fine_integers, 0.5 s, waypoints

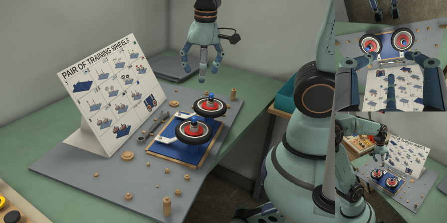R 279 18 278, 0 0 -100, 64 77 1, 70, tips 0 -43 147, 37 21 147, -37 21 147. Base. Camera 35 789 644, 35 -77 -53, -91 -42 0
27866,1821,27800,10604,29547,88,6975,0,-4317,14691,3694,2135,14660,-3701,2147,14677,0,0,0

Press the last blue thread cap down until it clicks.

28089,-340,30370,10614,29567,-16,6999,0,-4251,14682,3679,2142,14668,-3737,2184,14714,-9,17,0
